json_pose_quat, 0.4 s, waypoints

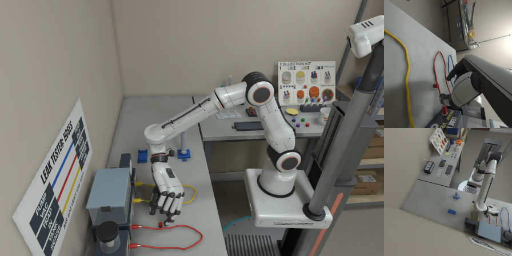R 565 258 60, 34 44 -83, -77 64 3, 31, tips 21 30 176, 21 103 178, 9 62 105, -14 57 94, -30 56 85. Base. Camera 457 884 863, 0 -84 -55, -100 -2 2
{"arm": {"position": [0.565, 0.258, 0.060], "rotation": [0.255, -0.401, 0.869, 0.135], "gripper": 0.031, "thumb": [0.021, 0.030, 0.176], "index": [0.021, 0.103, 0.178], "middle": [0.009, 0.062, 0.105], "ring": [-0.014, 0.057, 0.094], "little": [-0.030, 0.056, 0.085]}, "base": [0.000, 0.000, 0.000]}

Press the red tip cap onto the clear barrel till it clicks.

{"arm": {"position": [0.564, 0.257, 0.025], "gripper": 0.020, "thumb": [0.021, 0.039, 0.176], "index": [0.022, 0.094, 0.178], "ring": [-0.014, 0.058, 0.094]}, "base": [0.000, 0.000, -0.001]}
